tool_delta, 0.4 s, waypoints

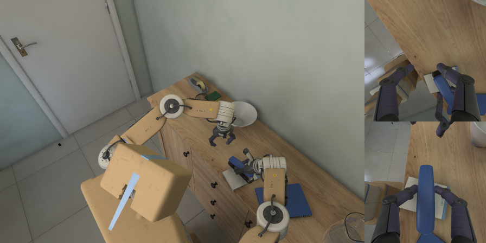R 192 1042 606, -36 79 50, 81 0 59, 30, tips 0 -22 146, 0 24 146. L 112 1001 710, -2 100 9, 99 1 13, 49, tips 0 33 146, 0 -32 146. Camera 1131, -6 76 65, 100 8 0

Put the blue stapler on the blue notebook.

R486504490497500504485t500517494i500475491 L499500500500500501508t500506500i500494500
